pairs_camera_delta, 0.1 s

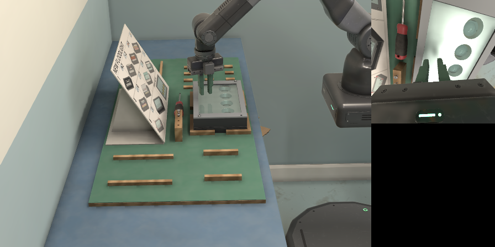R 67 -112 1903, 3 87 49, 95 -17 24, 18. Base. Camera 932, -3 -87 -49

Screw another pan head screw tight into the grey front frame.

position x=-27 y=+17 z=-27 rotation rx=-1.3 ry=-24.0 rz=-13.3
